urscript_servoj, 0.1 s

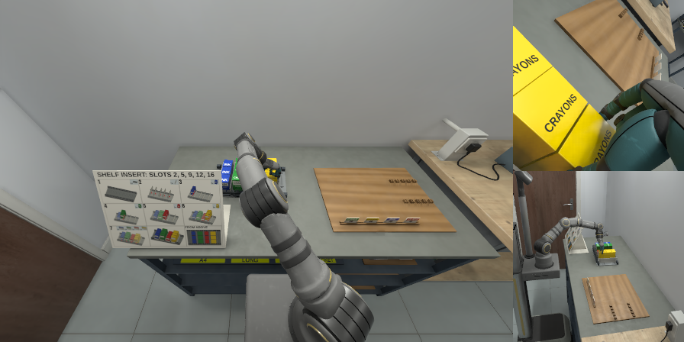R joints -43 56 -39 62 -3 82 109, 549 95 99, 0 0 -100, -6 -100 0, 36, tips 13 5 105, 13 70 105, 6 38 53. Torso joints 558. Base. Head 0 46. Camera 21 159 682, 70 0 -72, 0 -100 0
servoj([-0.7527, 0.9782, -0.6811, 1.0762, -0.0604, 1.4386, 1.9040])
rq_move(142)
set_thumb([0.013, 0.005, 0.105])
set_index([0.013, 0.070, 0.105])
set_middle([0.006, 0.038, 0.053])
set_torso([0.558])
set_base([0.000, 0.000, 0.0000])
set_head([-0.0002, 0.8008])

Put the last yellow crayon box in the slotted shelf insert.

servoj([-0.7531, 0.9779, -0.6811, 1.0777, -0.0601, 1.4382, 1.9043])
rq_move(146)
set_thumb([0.012, 0.005, 0.105])
set_middle([0.006, 0.037, 0.053])
